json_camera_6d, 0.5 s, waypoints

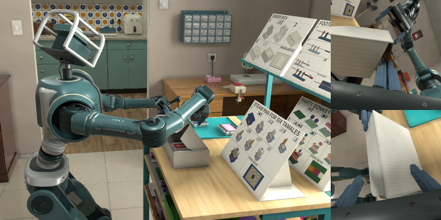R 97 48 1602, -27 51 82, 96 11 24, 97. L 20 26 1770, 19 31 -93, -65 -67 -35, 2. Base. Camera 739, 2 -95 -31
{"right": {"position": [0.097, 0.048, 1.602], "rotation": [-0.033, -0.854, 0.519, 0.963, 0.110, 0.244], "gripper": 0.097}, "left": {"position": [0.020, 0.026, 1.770], "rotation": [0.737, -0.672, -0.071, -0.649, -0.673, -0.354], "gripper": 0.002}, "base": [0.000, 0.000, 0.000]}

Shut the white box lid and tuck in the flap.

{"right": {"position": [0.087, 0.064, 1.628], "rotation": [-0.033, -0.856, 0.517, 0.963, 0.111, 0.245], "gripper": 0.097}, "left": {"position": [0.021, 0.026, 1.770], "rotation": [0.733, -0.677, -0.065, -0.652, -0.672, -0.352], "gripper": 0.000}, "base": [0.000, 0.000, 0.000]}
